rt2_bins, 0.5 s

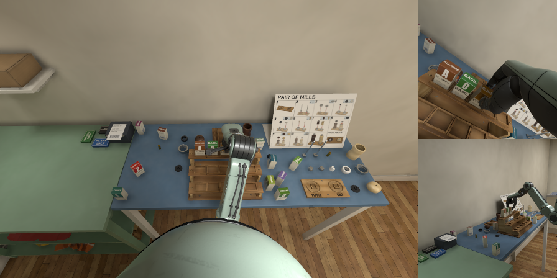R 603 -31 203, 19 2 -98, 98 8 19, 14, tips 20 33 149, 21 79 151, 9 54 77, -13 51 69. Base. Head 5 50. Camera 106 6 837, 64 5 -77, 8 -100 0

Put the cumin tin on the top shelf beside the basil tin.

0 128 128 128 128 128 128 226 128 124 129 127 132 129 128 127 128 128 128 128 128 128 128 128 128
